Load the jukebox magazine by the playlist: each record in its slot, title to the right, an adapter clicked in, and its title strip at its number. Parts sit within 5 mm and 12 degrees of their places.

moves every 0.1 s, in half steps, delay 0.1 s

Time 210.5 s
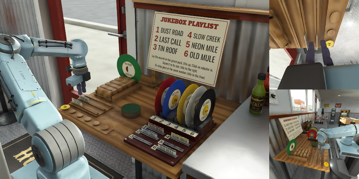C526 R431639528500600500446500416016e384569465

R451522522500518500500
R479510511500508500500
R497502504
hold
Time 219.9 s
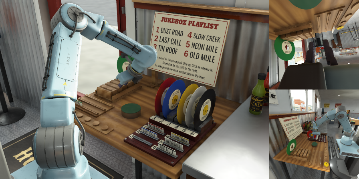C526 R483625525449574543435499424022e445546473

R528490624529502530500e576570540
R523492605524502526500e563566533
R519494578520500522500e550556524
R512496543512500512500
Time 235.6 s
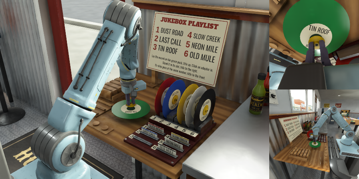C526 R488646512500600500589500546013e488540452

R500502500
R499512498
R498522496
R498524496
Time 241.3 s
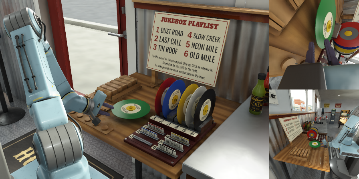C526 R467651500573556538550417526024e408545464

R529520514
R524514513
R514506506501500497500
R509498504504500494500
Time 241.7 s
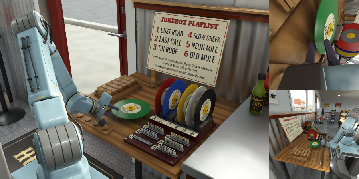C526 R473654503574555538549417525024e412549469

R506488504507498487500
R504478503512498479500
R501476502513500473500
R501476502514500471500e445540503
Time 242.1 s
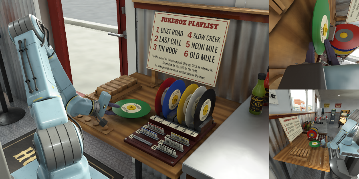C526 R473651504579544542539410520024e408552469

R503478501515500472500e445544503
R502482499513500476500
R502488499509500482500
R501494502504500491500
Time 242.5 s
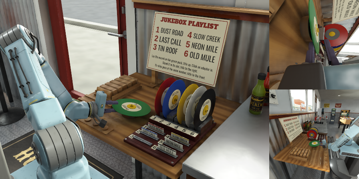C526 R474646504586524545521403511024e398560470

hold
R500500500
R500500500500500500476
hold
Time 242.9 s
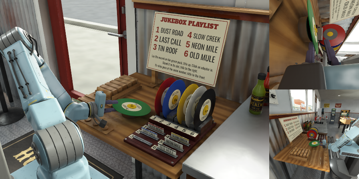C526 R474646504587521545519402510024e396562470

R500500500
hold
hold
hold
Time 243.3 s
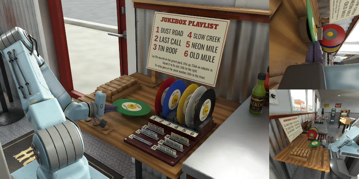C526 R474646504587521545519402510001e396562470

hold
hold
R497472499501504506500
R494442496501510515500
R492424493504520527500e529394428
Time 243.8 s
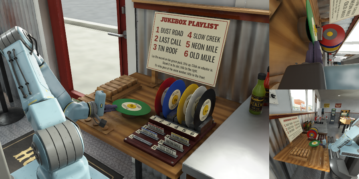C526 R474644504587522545520402509001e397559468

R490422494504528536500e540390415
R487422493505532542500e568388412
R495420489506534548500
R500418487506534548500
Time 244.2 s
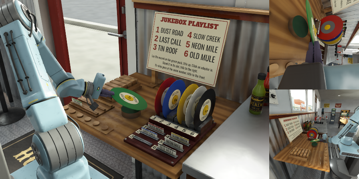C526 R472627502585544529546411500001e408535451

R513412480506536553500
R528410471506540557500
R546410462507542559500
R558414455506542557500
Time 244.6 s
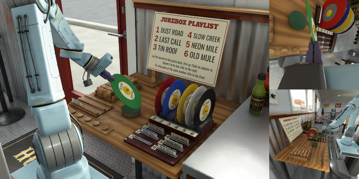C526 R474608498566574511574436479001e431518431

R573424448504538554500
R583434443504536549500
R592444439505534547500
R593458436504528540500
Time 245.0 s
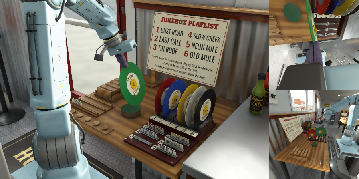C526 R489591487532595500584472454001e445512417

R596472432503522532500
R596484432502518526500
R581492442503514519500
R559498457501510511500
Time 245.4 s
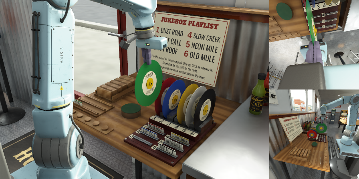C526 R510584473506600500579495438001e452513416

R531500478500504504500
hold
R500500500
hold
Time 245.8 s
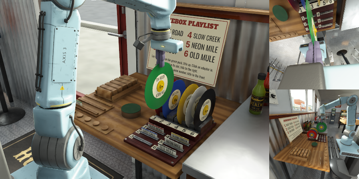C526 R518584467500600500576500435001e455513418

R504502504
R518512522
R537524542
R551534557
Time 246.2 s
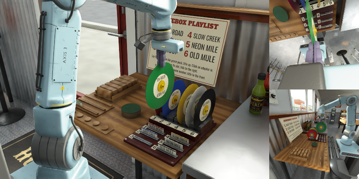C526 R520584469501600500576500435001e457514421

R557538565
R559540569500500500500
R559540569
R555544562e545552572
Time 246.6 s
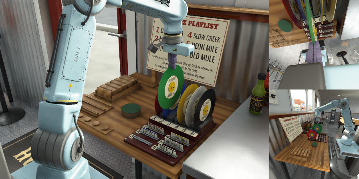C526 R533594485500600499576500435001e469526443

R545548551
R528556533
R512560514
R504556503
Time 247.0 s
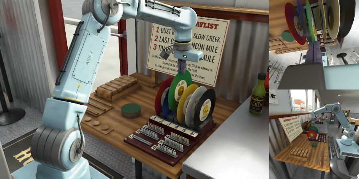C526 R541603494500600500576500435001e475533452

R502552499
R499540498
R499526498
R500512500
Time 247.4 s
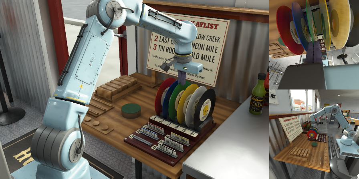C526 R542615494500600500576500435001e476536455

hold
hold
R500508500500500500510
R500508500500500500507
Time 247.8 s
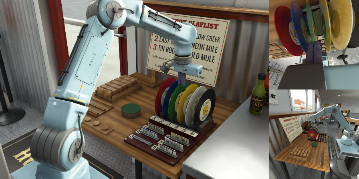C526 R542615494500600500576500435002e477536455

hold
hold
R500490500
R499460503
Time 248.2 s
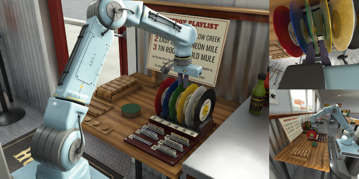C526 R542616494500600500576500435013e477536455

R490438503500502500500
R462458505500514500500
R433490509500526500500
R402506513500536500500e425476497
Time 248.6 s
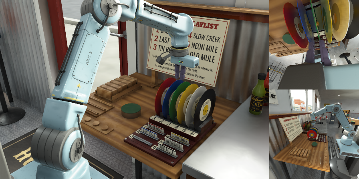C526 R536607495500600500571500430013e473533452

R384506513500544500500
R377508514500546500500
R380514515500544500500
R381520521500544500500
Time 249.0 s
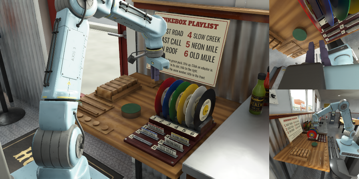C526 R511609498500600500544500410013e456527451

R383524525500542500503
R384530527500542500500e424504504
R386534527500540500500e425512511
R386538532500540500500e426518512
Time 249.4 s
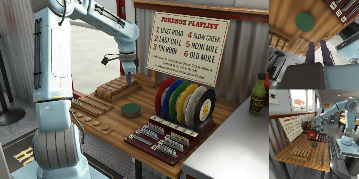C526 R485615503500600500513500401016e439526449

R391540532500538500500e428522516
R392544534500536500500e427528519
R388546536500536500500e424534518
R390546535503536501500e421538517
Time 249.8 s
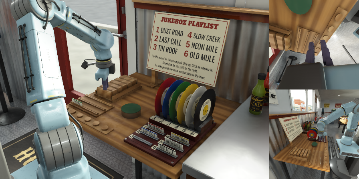C526 R457626511500600499481499402016e418533454

R392546534503536501500e420544515
R393546536500536500500
R393544536500536500500
R393544536503536501500
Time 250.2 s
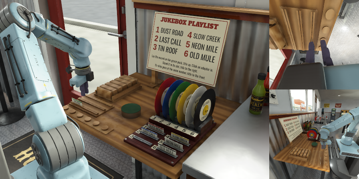C526 R436635518500600499458500409016e405541456

R396544534503534501500
R413538528500528500500
R436526520500520500500
R467514510501512502500
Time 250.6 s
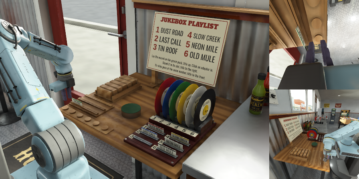C526 R415643524501600500437500422016e390553458

R493504504
hold
hold
R524500517
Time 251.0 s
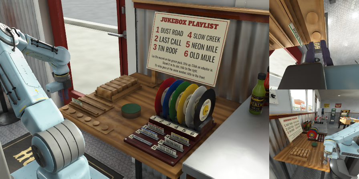C526 R413645525500600500435500424016e387556458

R550502533
R561508541
R549512536
R529522522
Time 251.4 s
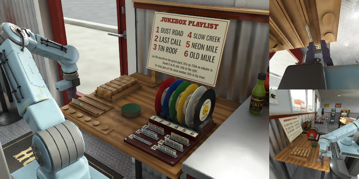C526 R423646532500600500435500424016e393558465

R511530508
R499528498
R496526493
R495518494
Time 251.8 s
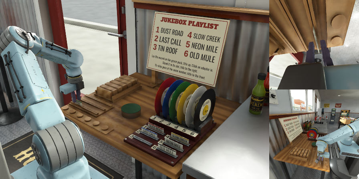C526 R425651534500600500435500424016e395561469

R494508496
R496504497
hold
hold
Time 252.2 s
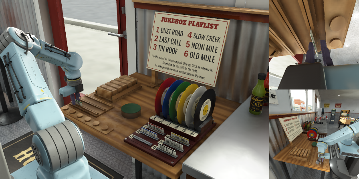C526 R424653533500600500435500424016e394562469

R500498500500500500484
hold
hold
hold
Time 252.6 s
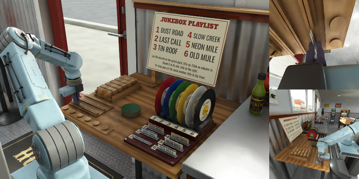C526 R424653533500600500435500424001e394562469

hold
hold
hold
hold
R501472502
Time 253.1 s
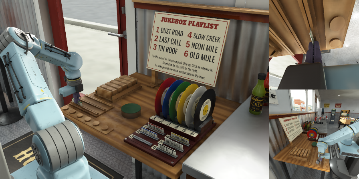C526 R424653533500600500435500424000e394562469

R506444495e501470479
R529442468
R552458438
R571478418
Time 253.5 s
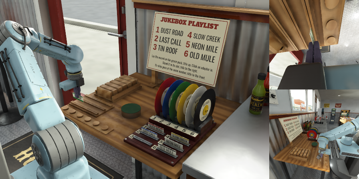C526 R428644528500600500435500424000e395556465

R579496407
R582504404
R583504403e542458481
R583502403e546462484
